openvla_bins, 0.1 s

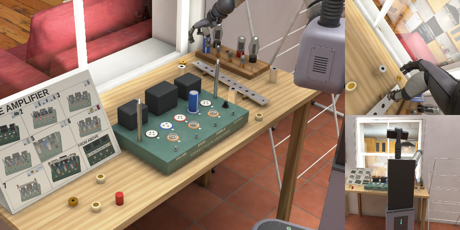R 109 -291 2135, -3 85 53, -83 -32 46, 59, tips 12 3 105, 20 75 105, 5 75 105, -8 34 55. Base. Camera 1080, 2 -84 -54

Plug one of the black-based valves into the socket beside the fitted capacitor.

134 116 146 128 138 133 186 128 128 128 128 128 128 128 128 128 128 128 128 128 128 128
